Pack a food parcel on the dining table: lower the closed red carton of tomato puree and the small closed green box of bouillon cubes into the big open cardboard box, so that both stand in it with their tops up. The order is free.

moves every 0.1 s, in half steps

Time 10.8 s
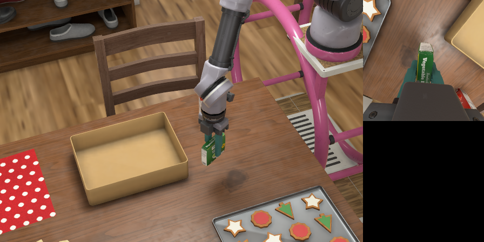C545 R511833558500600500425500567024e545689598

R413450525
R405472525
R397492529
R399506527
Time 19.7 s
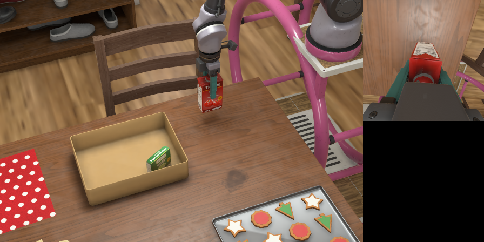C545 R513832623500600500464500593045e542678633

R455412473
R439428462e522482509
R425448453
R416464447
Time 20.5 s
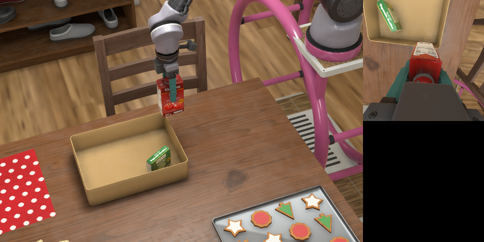C545 R479819602501600500464500593045e540681628

R419528450
R428542453
R443562463
R460578475e448578483
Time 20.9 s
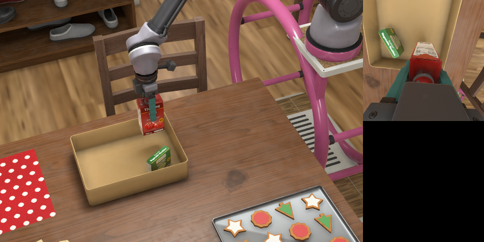C545 R465831592501600500464500593045e528696621

R480580491e456570489
R494572500
R501558501
R503544503
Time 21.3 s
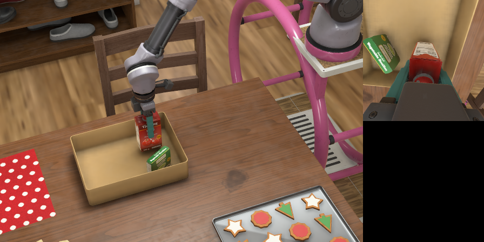C545 R463847591501600500464500593045e521709619

R501526501
R501514501
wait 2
R501494501
hold
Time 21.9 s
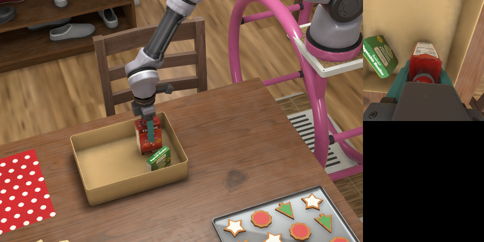C545 R463850591500600500464500593045e520712618

hold
hold
R501498501500500500527
hold
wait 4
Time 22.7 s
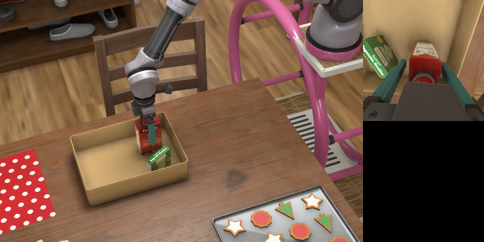C545 R463850591500600500464500593072e520712618

R501496501
R501488501
R503476503
R503452503
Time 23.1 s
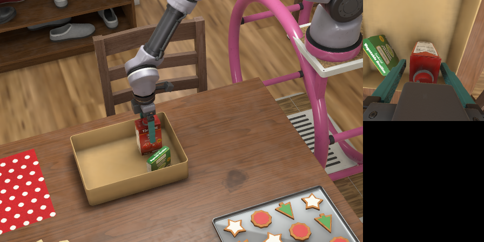C545 R463846591500600500464500593072e521710618

R503424503
R501404501
R501398501499500499508
R501400501
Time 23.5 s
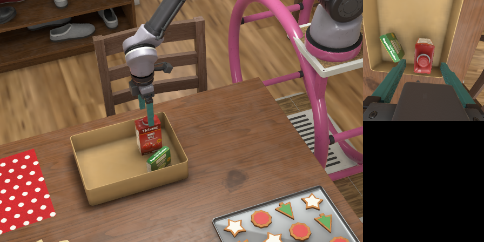C545 R463826591500600500464501593072e527698621

R501406501
R501428501
R500452503
R500476503
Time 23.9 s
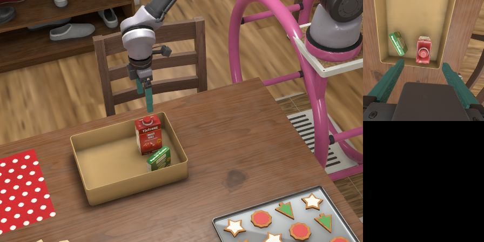C545 R463814591501600500464501593080e533690622

R501490501
hold
hold
hold
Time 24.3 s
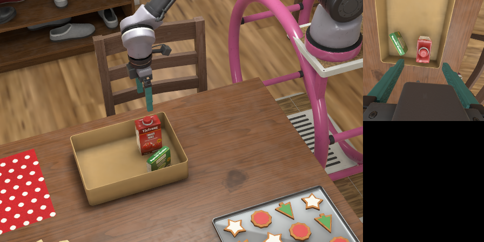C545 R463813591501600500464501593080e533690622

hold
hold
hold
hold
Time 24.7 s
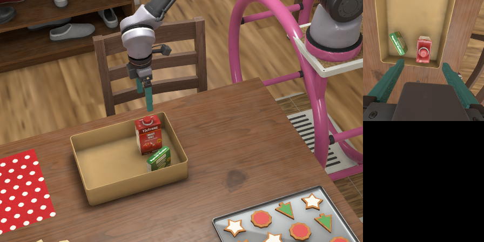C545 R463813591501600500464501593080e533690622

done
